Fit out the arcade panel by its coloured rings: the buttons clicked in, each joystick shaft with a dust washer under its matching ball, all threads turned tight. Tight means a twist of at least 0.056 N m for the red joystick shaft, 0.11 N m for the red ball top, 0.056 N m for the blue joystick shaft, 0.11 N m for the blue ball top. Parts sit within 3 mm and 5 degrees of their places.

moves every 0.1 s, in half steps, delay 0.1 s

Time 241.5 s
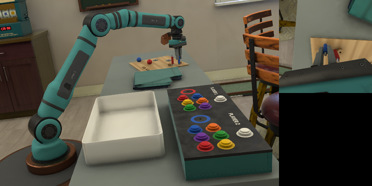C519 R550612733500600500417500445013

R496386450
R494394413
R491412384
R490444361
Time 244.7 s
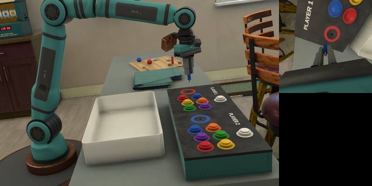C519 R541590559500600501417500445013

R489496345
R488496346
R489498345
R489496347
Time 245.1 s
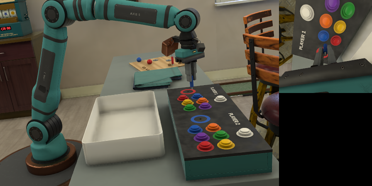C519 R540590534500600501417500445013

R490496346
R489498347
R488498346
R488502346
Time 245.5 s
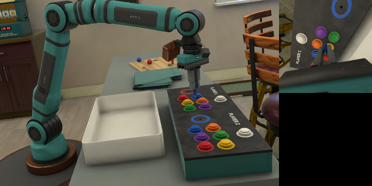C519 R539590510500600501417500444013

R487508353
R491520380
R492530415
R495526453
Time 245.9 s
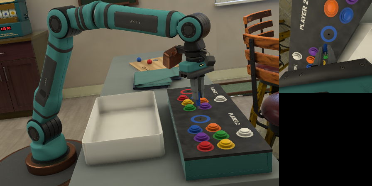C519 R537592487500600501417500445013

hold
hold
hold
hold
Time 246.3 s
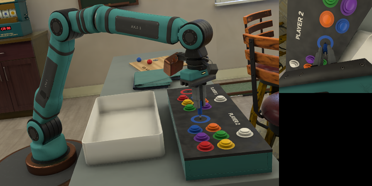C519 R537596481499600500417500445013

hold
hold
R496496505
R497496507
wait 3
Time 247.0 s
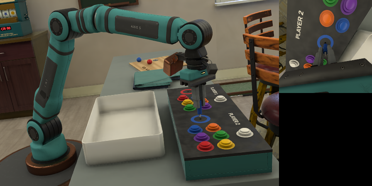C519 R537596481500600500417500445013

R498500501
R498504501
R498510501
R498514501
hold
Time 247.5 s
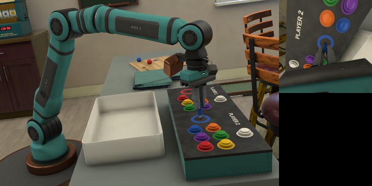C519 R537597481500600500417500445013

hold
hold
hold
R498504501
R498510501500508500500
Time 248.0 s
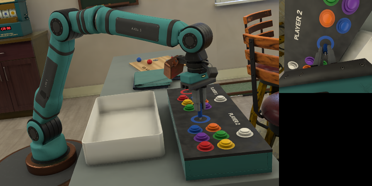C519 R537598481500600500417500445013

R498510501500546500500
R498504501500588500500
R497500502499624498500
R497500502499642498500
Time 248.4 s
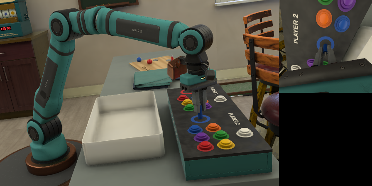C519 R537600481499600500408499460013

R497500502499648498500
R497500502500650500500
R498500501500650500500
R499500503498650501500
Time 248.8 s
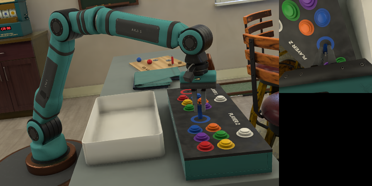C519 R537600481500600500407500535013

R499500503498650501500
R499500503498652501500
R499500503498652501500
R498500501498652501500
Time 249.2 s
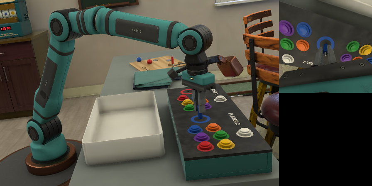C519 R537600481500600501461499592013

R498500501498650501500
R498500501498650501500
R498500501498650501500
R498500501498650501500
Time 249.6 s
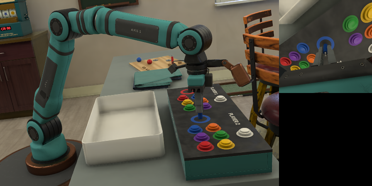C519 R537600481500600500540499592013

R498500501498650501500
R498500501501650502500
R498498501501650502500
R498498501501652502500
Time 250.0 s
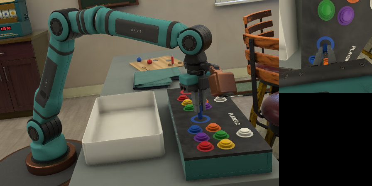C519 R537600481500600500594500534013

R498498501501652502500
R498498501501652502500
R498498501501650502500
R498498501500650500500
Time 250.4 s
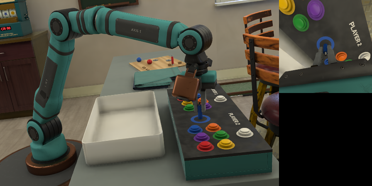C519 R537600481500600500589500455013

R497498499500648500500
R497498499500650500500
R496498501500650500500
R497498502500642500500
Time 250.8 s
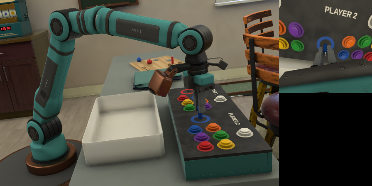C519 R537600481500600500529500404013

R497498502500604500500
R497498502500560500500
hold
hold
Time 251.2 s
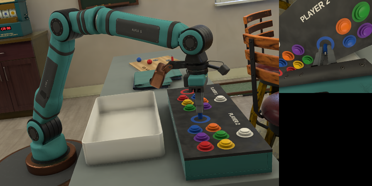C519 R537600481500600500469500405013

hold
hold
R497498502500500500510
R497498502500500500507
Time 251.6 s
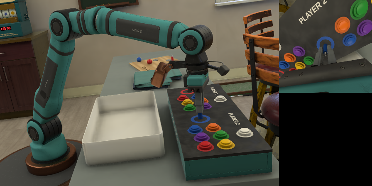C519 R537600481500600500463500407013

R498498501500492500500
R498496501500452500500
R498496501500406500500
R498496501500370500500
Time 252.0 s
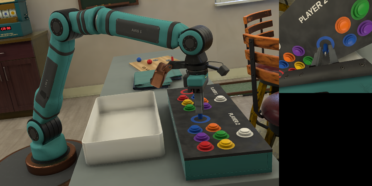C519 R537600481500600500468500405020

R498496501500354500500
R498496501500348500500
R498496501500346500500
R497496502500346500500
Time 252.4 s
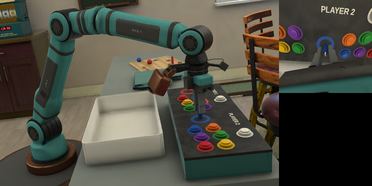C519 R537600481500600500539500408020

R497496502500346500500
R497498502500346500500
R498498501499346498500
R498498501499346498500
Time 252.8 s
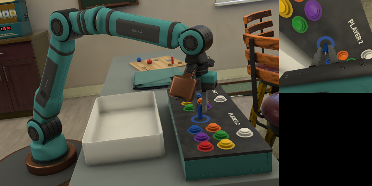C519 R537600481499600500594501467020

R498496501499346498500
R498494501500346500500
R498496501500344500500
R498496501502344499500
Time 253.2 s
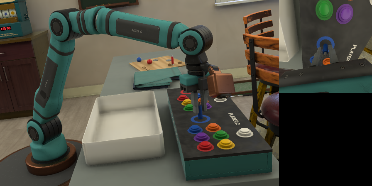C519 R537600481499600500588501548020

R498496501502346499500
R497496502502346499500
R497496502500346500500
R497496502500346500500
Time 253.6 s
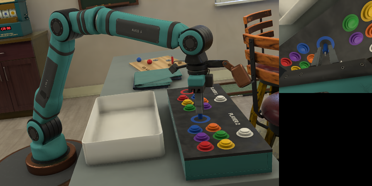C519 R537600481500600500523500597020

R498496501500346500500
R498496501500346500500
R498498501501346502500
R498496501501346502500
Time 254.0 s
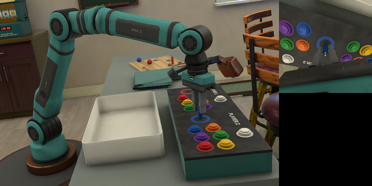C519 R537600481500600499443500582020

R498496501501346502500
R498496501503346501500
R498496501501346502500
R498498501501346502500
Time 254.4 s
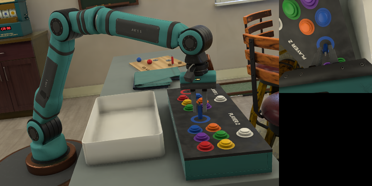C519 R537600481500600500401500513020

R498498501500352500500
R498496501500392500500
R498496501500438500500
hold
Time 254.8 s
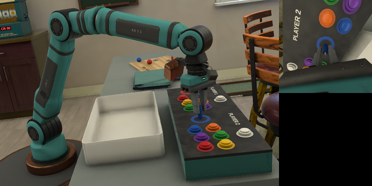C519 R537600481500600500421500439020

R498496501500492500480
R497496502500498500500
R497496502
hold
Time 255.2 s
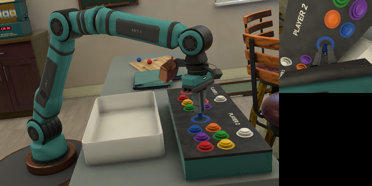C519 R537600481500600500428500430013

R497496502500508500500
R497496502500548500500
R497496502500592500500
R497496502500630500500
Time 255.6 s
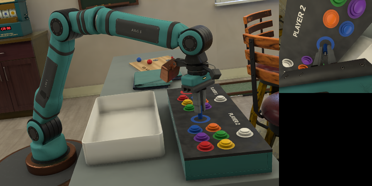C519 R537600481500600500421500439013

R497496502500646500500
R497496502500654500500
R498496501500656500500
R498496501500656500500
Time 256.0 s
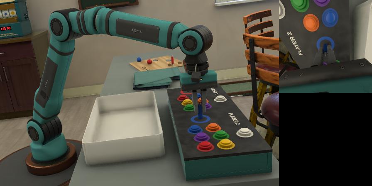C519 R537600481500600500400500500013

R498496501500656500500
R498496501500654500500
R498496501500654500500
R498496501498654501500
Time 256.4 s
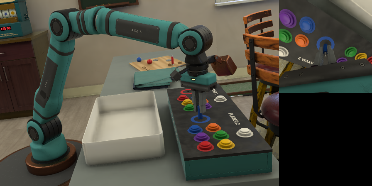C519 R537600481500600500442500581013

R498496501498654501500
R498496501498654501500
R498496501498654501500
R498496501498654501500
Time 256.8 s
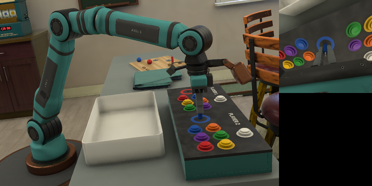C519 R537600481500600500521500598013

R498496501498654501500
R498496501498654501500
R498496501498654501500
R498496501498654501500
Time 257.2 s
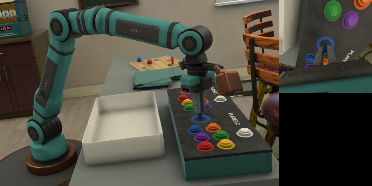C519 R537600481500600500587500550013

R498496501500654500500
R498496501500654500500
R498496501500654500500
R498496501500654500500
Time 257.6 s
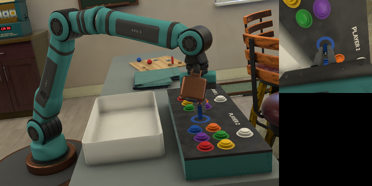C519 R537600481500600500595500469013

R498496501500654500500
R498494501500654500500
R498494501500656500500
R498494501500656500500
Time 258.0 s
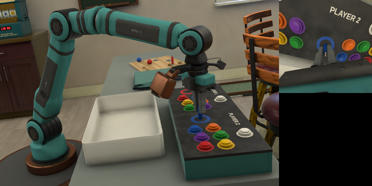C519 R537600481500600500541500409013

R498494501500648500500
R497494502500608500500
R497494502500562500500
hold
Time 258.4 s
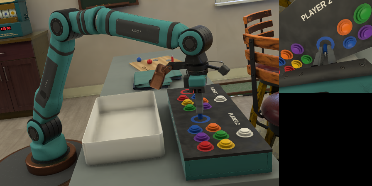C519 R537600481500600500474500404013

hold
hold
hold
R497494502500500500510
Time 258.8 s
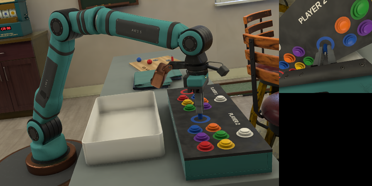C519 R537600481500600500463500407013

R497494502500500500507
R498496501500492500500
R500498500500452500500
R498498501500408500500
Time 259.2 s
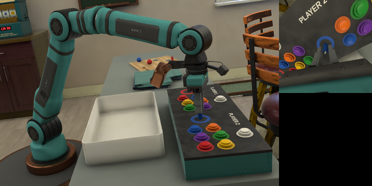C519 R537600481500600500465500406020

R498498501500370500500
R497496502500354500500
R498496501500348500500
R498496501500346500500
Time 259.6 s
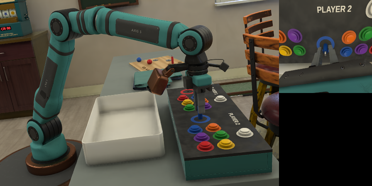C519 R537600481500600500529500404020

R498496501500346500500
R498498501500344500500
R497498502499346498500
R497498502499346498500
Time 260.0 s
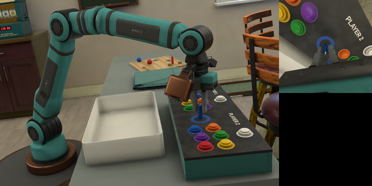C519 R537600481499600501591501458020

R497496502499346498500
R498496501499346498500
R498496501500346500500
R498496501500346500500
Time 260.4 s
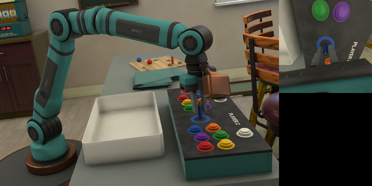C519 R537600481500600500592500539020

R498496501500346500500
R498496501502346499500
R498496501502346499500
R498496501502346499500
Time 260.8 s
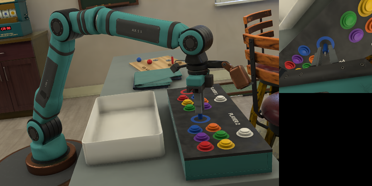C519 R537600481499600500533500594020

R498496501500344500500
R498496501500344500500
R498496501500346500500
R498496501502346499500
